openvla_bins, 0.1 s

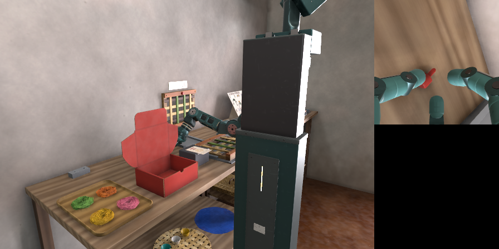R -107 120 1411, -62 59 52, 12 -57 81, 32, tips 0 -24 152, 21 12 152, -21 12 153. Base. Camera 492, -3 -97 -23

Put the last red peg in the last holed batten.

127 130 129 128 128 128 55 128 128 128 128 128 128 128 128 128 128 128 128
